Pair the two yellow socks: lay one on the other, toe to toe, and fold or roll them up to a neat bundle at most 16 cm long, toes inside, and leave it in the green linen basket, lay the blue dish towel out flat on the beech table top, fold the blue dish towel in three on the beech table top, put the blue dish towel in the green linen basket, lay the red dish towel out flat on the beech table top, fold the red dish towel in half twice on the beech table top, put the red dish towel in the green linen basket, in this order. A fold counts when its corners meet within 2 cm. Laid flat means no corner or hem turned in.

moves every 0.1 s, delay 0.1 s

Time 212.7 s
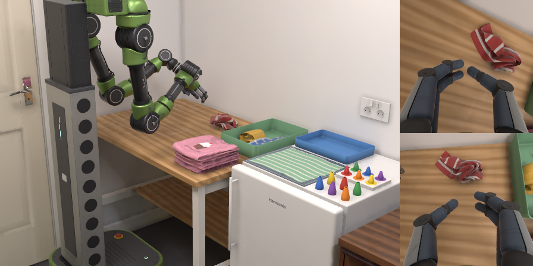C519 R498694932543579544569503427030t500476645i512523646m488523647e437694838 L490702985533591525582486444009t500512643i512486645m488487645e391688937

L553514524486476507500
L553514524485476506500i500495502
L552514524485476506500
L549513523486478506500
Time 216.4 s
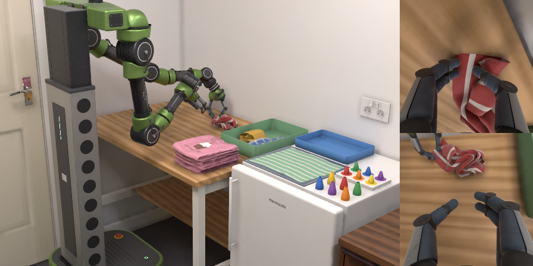C519 R498708931543579544569503427030t500476645i512523646m488523647e437708838 L521738999500600500599500488023t500520645i512480647m488480647e430666958

Lt500502501m500501500
hold
L498503499t500497501i500505500m500505500
L498504499
L498505499t500496501i500505500m500505500
Lt500495500i500505500m500505500
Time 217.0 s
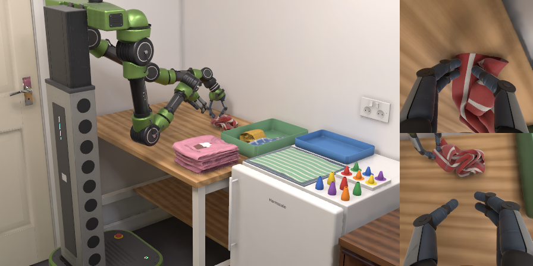C519 R498708931543579544569503427030t500476645i512523646m488523647e437708838 L522738999501600501599499488017t500517645i512484647m488483647e431666958

Lt500495500i500505500m500505500
Lt500495500i500505500m500505500
Lt500496500i500505500m500505500
Lt500496500i500505500m500505500
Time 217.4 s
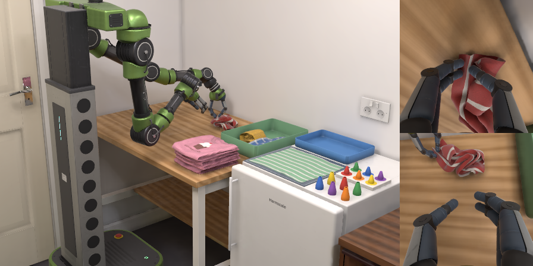C519 R498708931543579544569503427030t500476645i512523646m488523647e437708838 L522738999501600501599499488006t500512645i512489647m488489647e431666958

Lt500496501i500505500m500505500
Li500505500m500505500
Lt500501501i500505500m500505500
Lt500502500i500506500m500506500
